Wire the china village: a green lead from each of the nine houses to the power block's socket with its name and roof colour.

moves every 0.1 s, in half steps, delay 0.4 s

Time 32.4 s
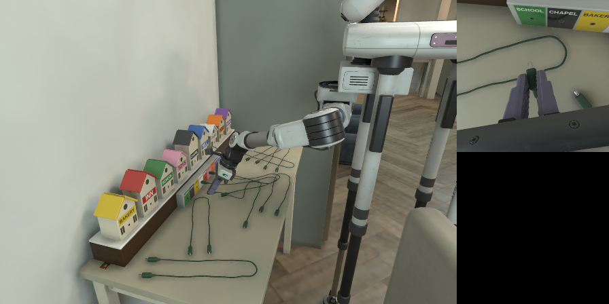C524 R478648488450586502505500600012e558562421

R484518508
hold
R499500498
hold
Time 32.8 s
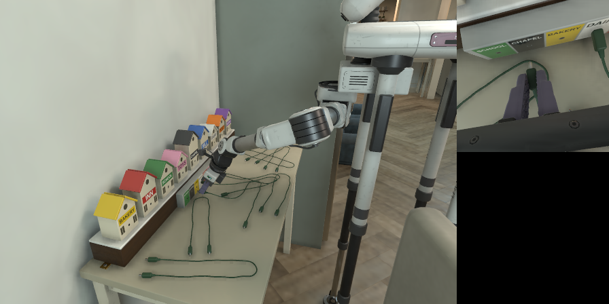C524 R469654497453586517533500594012e550563425

hold
hold
R493498505
R486498507
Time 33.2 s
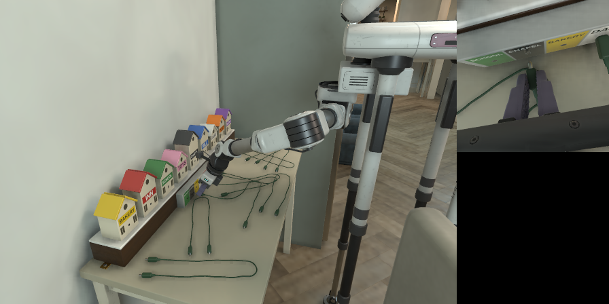C524 R467656498453586517533500594012e548566426

R484500508
R486500507
R487500505
R487500505
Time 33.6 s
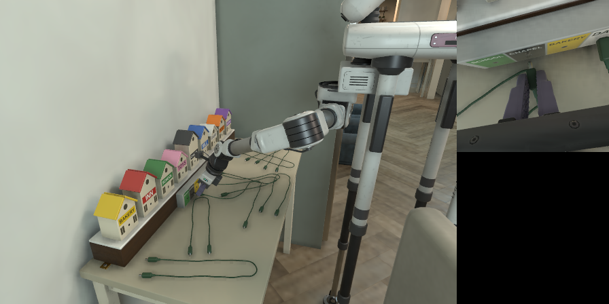C524 R466656498453586517533500594012e547566426

R485500505
R483500506
R479500507
R479500507
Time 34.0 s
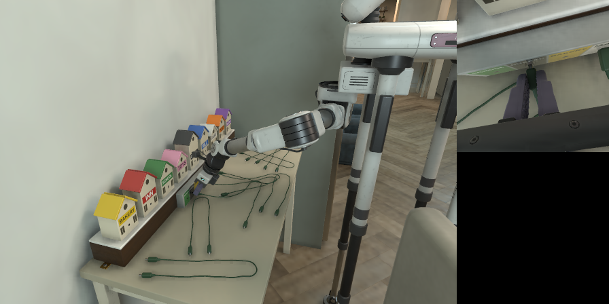C524 R464656499453587516533500595012e544566428

hold
hold
R492500503e500502500
R500500500e507498495
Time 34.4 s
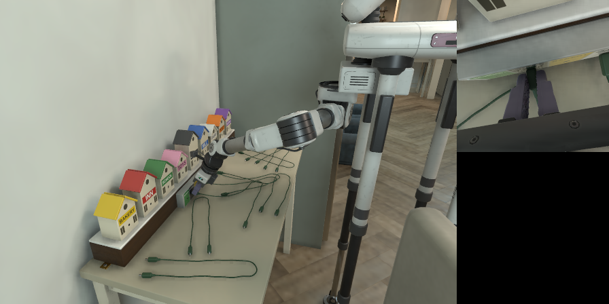C524 R462656499454587516533500594012e543566429

R502500499
hold
hold
R501500502500500500516
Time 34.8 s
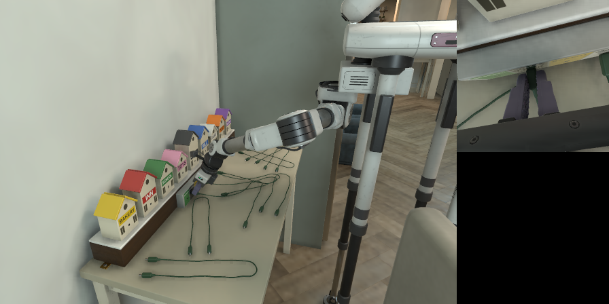C524 R462656499454587516533500595012e543566429

hold
hold
R502500499
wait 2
R502496499
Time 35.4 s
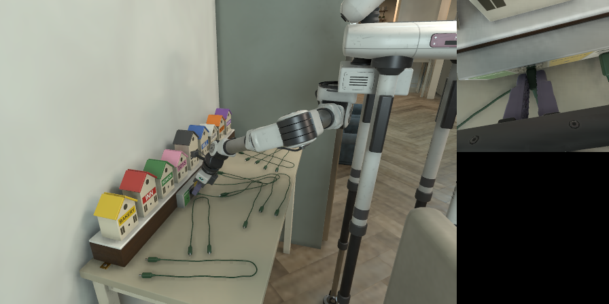C524 R462656499453587516533500595012e544566429

R514480493
R525462482500494500500
R530460459500476500500
R528468441500458500500
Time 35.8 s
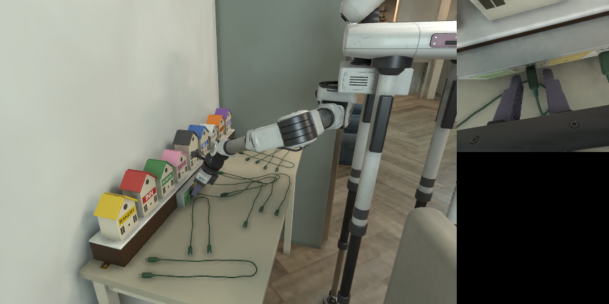C524 R463656499453587516533500594028e544566429

R520482427500444500500e534498481
R514494421500436500500e524504485
R511500417500432500500e514510491
R512502417500432500500e512512491
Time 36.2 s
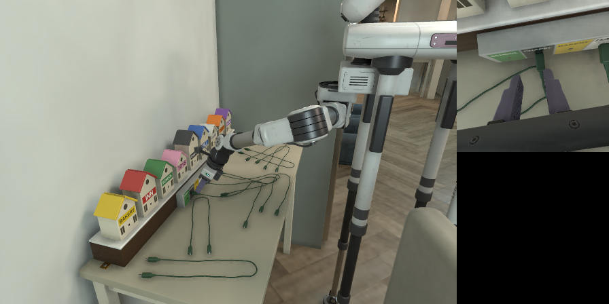C524 R469648491450586508516500599028e552561424

R513502419500434500500e507510495
R514500421500434500500e505510496
R516500420500432500500e503508497
R516500420500432500500e501508497
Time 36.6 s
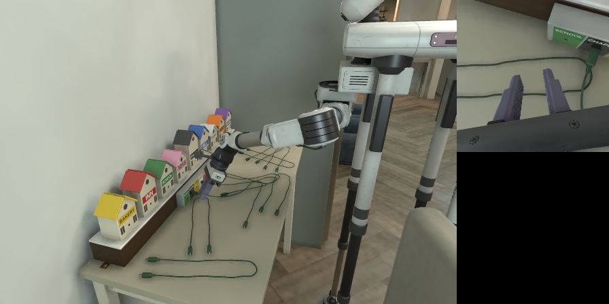C524 R472648473452586483467500594028e556563422

R516502420500432500500e499510498
R518502421500434500500e496512501
R519502423500434500500e494512502
R519504423499434498500e497516499
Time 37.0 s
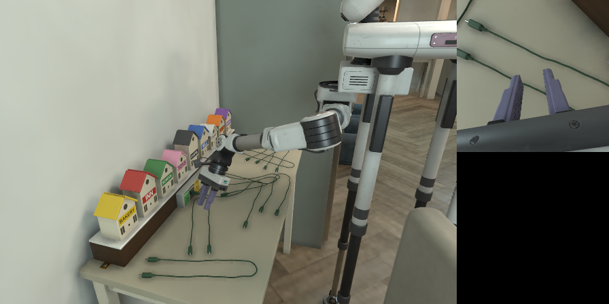C524 R475648456466586463425499566028e557565421

R518512426500438500500e497520499
R516524433500448500500e497526499
R510532452500468500500e494524502
R505534473500486500500
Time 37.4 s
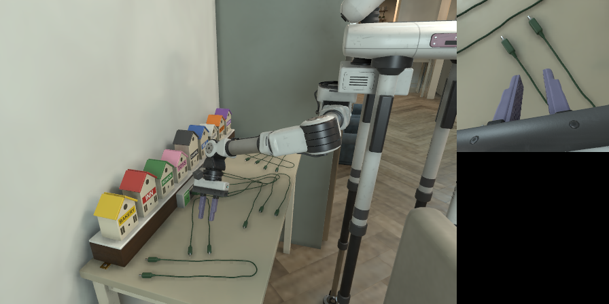C524 R479648439489587451402500521028e557568421

R502520487
hold
hold
hold
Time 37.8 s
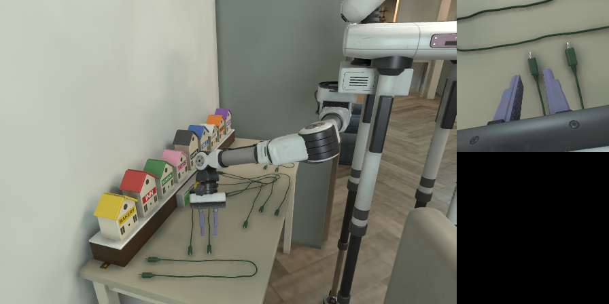C524 R481655428503587450400500495028e557573421

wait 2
R499514492500498500495
R498528482499496498500
R498532484
R500528489
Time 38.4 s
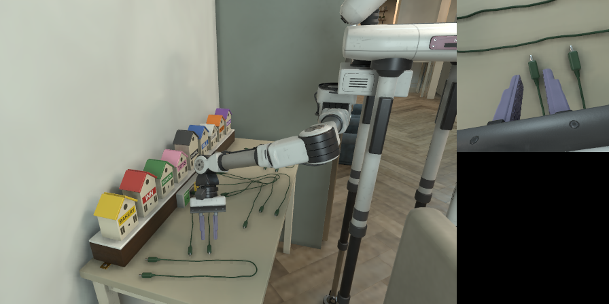C524 R481655427502587450400500495028e557574420

R502516495
hold
R500500500
R498500501501500502477
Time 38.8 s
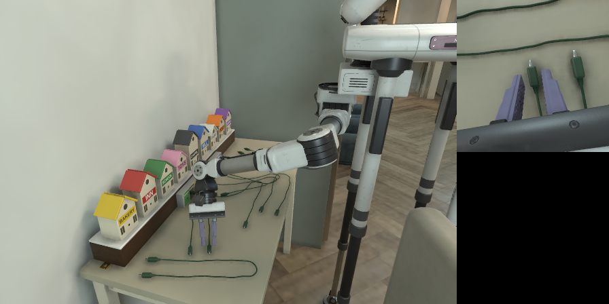C524 R481660424504586450400501493023e556577421

hold
R500500500
hold
hold
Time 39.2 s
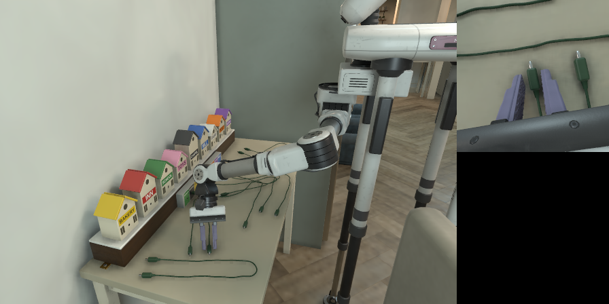C524 R481662424504586450400500493016e556578420

hold
R500496517
R498490535499500498500
R497466533
R497446522500504500500e497460503
R494444530500526500500
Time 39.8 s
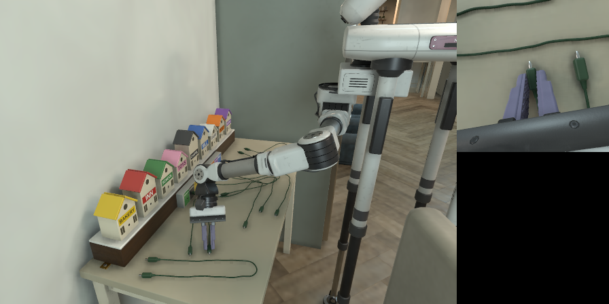C524 R481662424503587450400500493012e556578421

R489456546500548500500
R485476559500562500500
R484492563500568500500e517476494
R484498563500572500500e517480494
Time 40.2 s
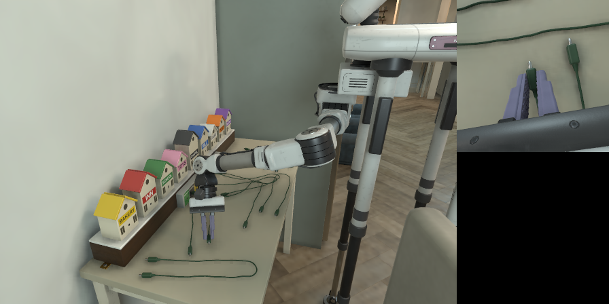C524 R480654431502586450400500497012e556572421

R485498565500572500500e519484493
R488500566500570500500e516484496
R488498566500570500500
R488496568500572500500
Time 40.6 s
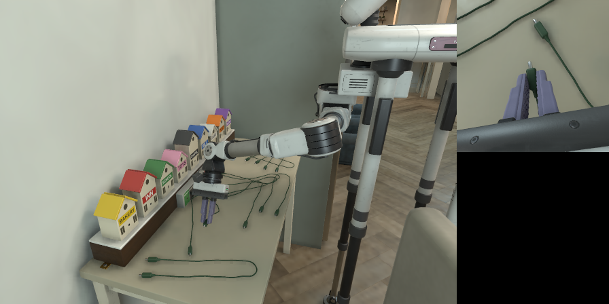C524 R477649443478586454410500543012e559566420

R489498570500572500500e515488495
R491498569500570500500e508482499
R491498569500570500500e501480504
R489502570502570499500e494484506
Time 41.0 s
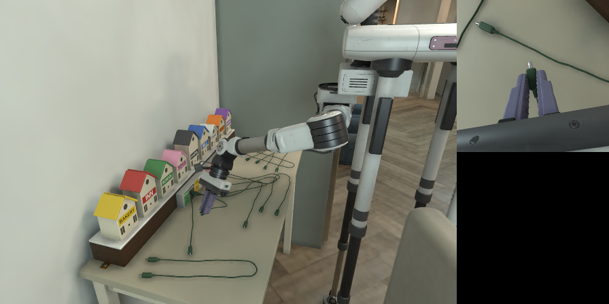C524 R475649456460586469439501580012e562564419

R487508569502566499500e483488511
R476518558500554500500
R466530548500538500500
R465536532500522500500
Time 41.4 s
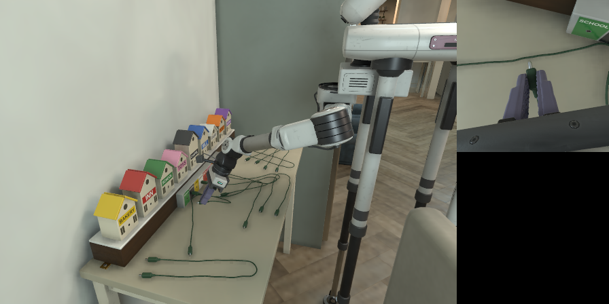C524 R473648473450586497496501600012e563560420

R470532517
R483518506
R494506502
hold
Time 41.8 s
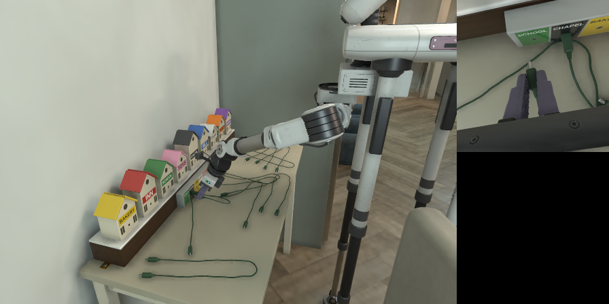C524 R468652484452587515529500596012e556561422

hold
R492500503
R486500507
R486500507
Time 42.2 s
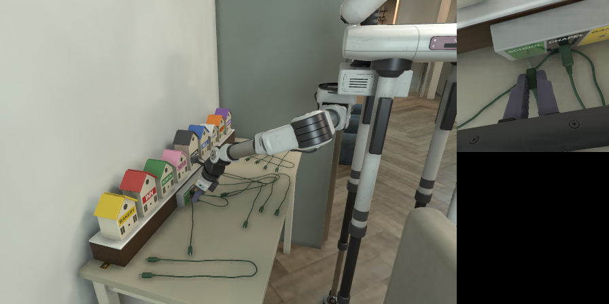C524 R464657487452586516533500595012e552565424

R487500505
R488500502
R489498504
R485500505
